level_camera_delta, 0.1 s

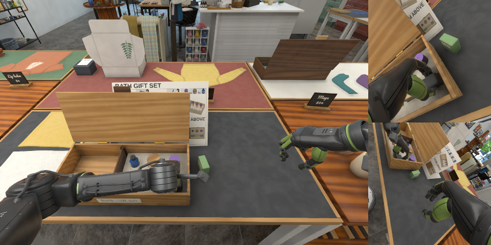R 309 406 276, -1 100 1, -70 -1 71, 30, tips 15 24 124, 24 70 126, 6 69 125, -10 40 66, -21 39 59. L -34 588 304, 1 100 -7, 0 -7 -100, 31, tips 15 -24 124, 23 -69 125, 6 -70 125, -10 -43 56, -22 -41 51. Base. Head 0 43. Camera 638, 0 68 73, 100 0 0

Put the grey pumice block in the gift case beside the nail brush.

R500500500500500500501t500499500i500500500m500500500r500500500l500501499 L500500500500500500487t500501500i500499500m500499500r500501500l501500500 B500500500
